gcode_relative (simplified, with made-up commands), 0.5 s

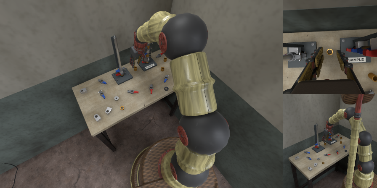R 721 40 800, 28 9 -96, 29 -96 -1, 42. Base. Camera 46 174 1502, 50 -13 -85, -25 -97 0

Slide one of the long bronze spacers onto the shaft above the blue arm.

G91 G1 X0.0 Y0.1 Z-15.3
